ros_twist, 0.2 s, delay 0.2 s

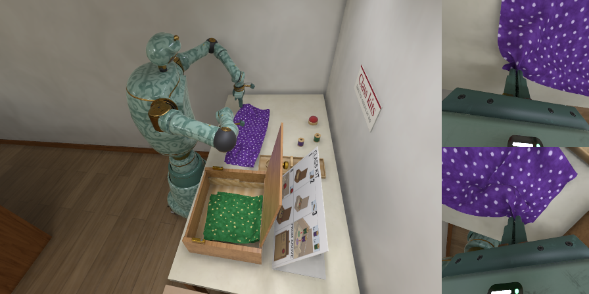R 335 -143 82, 1 0 -100, 42 -91 0, 3. L 440 233 79, 1 0 -100, -30 -95 0, 3. Base. Camera 362 -1029 959, -6 71 -70, 99 -5 -14

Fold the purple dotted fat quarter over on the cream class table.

right_twist: {linear: {x: 0.150, y: -0.060, z: 0.141}, angular: {x: -0.03, y: -0.13, z: 0.01}}
right_gripper: {position: 0.005}
left_twist: {linear: {x: 0.138, y: -0.055, z: 0.141}, angular: {x: -0.05, y: -0.13, z: 0.00}}
left_gripper: {position: 0.005}
cmd_vel: {linear: {x: 0.000, y: 0.000}, angular: {z: 0.00}}
